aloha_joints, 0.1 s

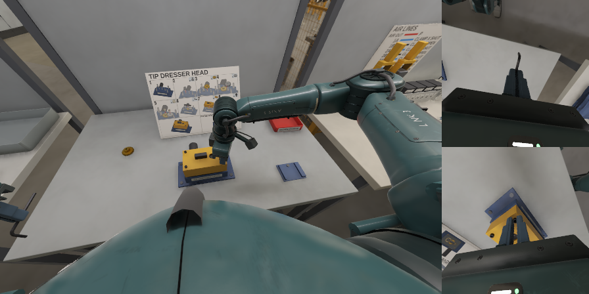R joints 87 29 -101 107 -97 78 -167, 407 -74 962, 1 1 -100, -91 40 0, 8. L joints 90 103 -89 129 -89 91 -154, 277 423 1048, 0 0 -100, -1 100 0, 4. Torso joints 475. Base. Head -10 50. Camera 106 -13 1399, 63 -11 -77, -17 -99 0
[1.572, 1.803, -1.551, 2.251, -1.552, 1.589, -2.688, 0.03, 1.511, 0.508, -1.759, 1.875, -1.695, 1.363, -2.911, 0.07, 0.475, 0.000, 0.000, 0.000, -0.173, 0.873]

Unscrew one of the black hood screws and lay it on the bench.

[1.572, 1.803, -1.551, 2.251, -1.552, 1.589, -2.688, 0.00, 1.508, 0.507, -1.757, 1.873, -1.688, 1.374, -2.844, 0.21, 0.475, 0.000, 0.000, 0.000, -0.175, 0.872]
